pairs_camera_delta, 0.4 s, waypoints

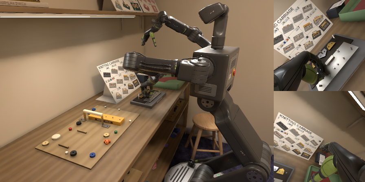R 92 -357 1404, 1 93 37, -80 -21 56, 96, tips 15 -12 123, 21 106 124, 4 106 125, -13 107 122, -28 104 102. L 78 35 1325, 2 93 36, 70 24 -67, 18, tips 17 -29 124, 24 -62 125, 6 -62 125, -10 -41 57, -21 -41 52. Base. Camera 574, -1 -93 -37

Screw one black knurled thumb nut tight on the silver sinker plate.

R: position x=+1 y=+2 z=+1 rotation rx=-0.1 ry=+0.1 rz=-0.1 thumb thumb_x=+0 thumb_y=+0 thumb_z=+0 | L: position x=+0 y=+0 z=+0 rotation rx=+0.0 ry=+2.3 rz=+0.9 grip=-15 thumb thumb_x=-1 thumb_y=-24 thumb_z=-9 index index_x=-2 index_y=+10 index_z=-4 middle middle_x=-1 middle_y=+12 middle_z=-5 ring ring_x=+0 ring_y=-2 ring_z=-1 little little_x=+0 little_y=-1 little_z=-1 | base forward=+0 left=+0 turn_left=+0.0
